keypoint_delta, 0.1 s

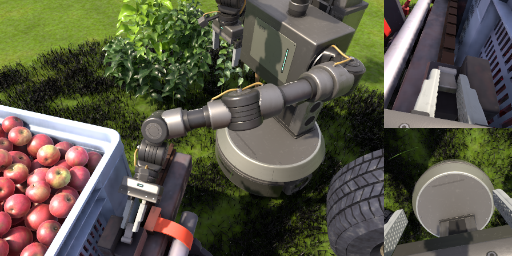R 110 596 873, 0 100 0, -49 0 87, 110. L -171 760 328, -27 42 -87, -96 -1 29, 22. Camera 1384, -1 75 66, 100 1 0

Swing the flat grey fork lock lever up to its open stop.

R500500500 L497489482502497499490497502
